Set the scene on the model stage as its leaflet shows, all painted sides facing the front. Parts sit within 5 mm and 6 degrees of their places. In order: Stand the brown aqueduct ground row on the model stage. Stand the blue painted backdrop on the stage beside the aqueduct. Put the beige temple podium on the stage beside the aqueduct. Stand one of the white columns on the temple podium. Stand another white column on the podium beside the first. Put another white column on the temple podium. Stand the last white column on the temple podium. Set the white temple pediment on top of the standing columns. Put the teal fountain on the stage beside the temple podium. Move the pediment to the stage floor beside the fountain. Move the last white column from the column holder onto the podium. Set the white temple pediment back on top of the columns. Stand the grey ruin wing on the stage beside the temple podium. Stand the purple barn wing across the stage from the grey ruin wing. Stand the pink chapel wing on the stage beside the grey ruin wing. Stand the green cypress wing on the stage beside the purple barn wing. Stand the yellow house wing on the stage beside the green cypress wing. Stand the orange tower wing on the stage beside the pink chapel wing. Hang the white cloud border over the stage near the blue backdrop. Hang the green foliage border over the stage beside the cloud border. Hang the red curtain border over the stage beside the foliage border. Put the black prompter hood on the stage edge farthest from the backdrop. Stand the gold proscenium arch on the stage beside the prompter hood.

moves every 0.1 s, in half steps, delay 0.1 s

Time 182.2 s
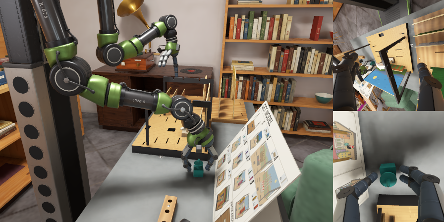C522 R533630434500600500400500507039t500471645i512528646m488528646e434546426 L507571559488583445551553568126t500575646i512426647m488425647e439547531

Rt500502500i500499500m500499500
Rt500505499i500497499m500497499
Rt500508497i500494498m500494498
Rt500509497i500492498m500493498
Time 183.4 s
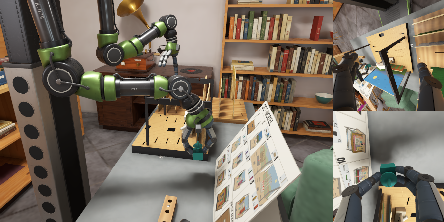C522 R531608437501600501400501506029t500477645i512523647m488523646e427547426 L507571559488583445551553568126t500575646i512426647m488425647e439547531

R468368536
R468370539502498498500
R467372545
R465376553
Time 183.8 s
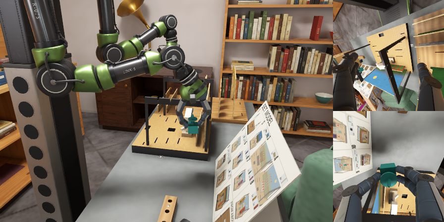C522 R525585443502600502400502504029t500477645i512523647m488523646e424547426 L507571559488583445551553568126t500575646i512426647m488425647e439547531

R466384565502502500500
R463394581502506500500
R464420600502510500500
R464452616502510502500
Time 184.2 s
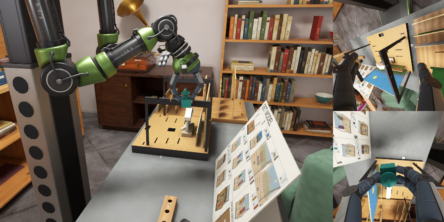C522 R519567456503600502400502507029t500477645i512523647m488523646e427547428 L507571559488583445551552568126t500575646i512426647m488425647e439547531

R467492624502510502500
R468528625499508504500
R472558617500508502500
R471578607500508502500
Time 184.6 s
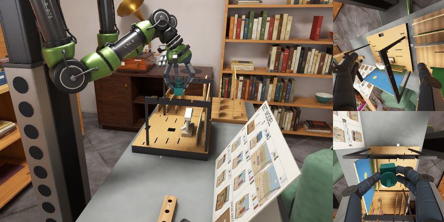C522 R514569478501600502401501512029t500477645i512523647m488523646e430546433 L507571560488583445551552568126t500575646i512426647m488425647e439547531

R472590599502506502500
R472598591502506502500
R477606583500506502500
R483610580500506500500
